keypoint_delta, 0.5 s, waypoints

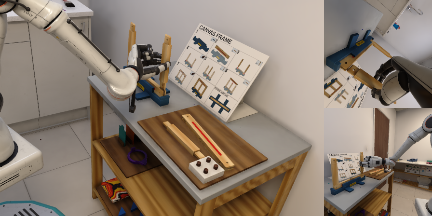R 54 482 1121, 82 -1 57, -57 0 82, 27, tips 22 44 176, 33 93 178, 9 93 177, -15 61 79, -31 60 72. Base. Camera 671, 5 52 85, 99 -10 0

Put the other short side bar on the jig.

R500513500492501512510501488t503536486i498481494m499482493r500501500l501500500 B500500500
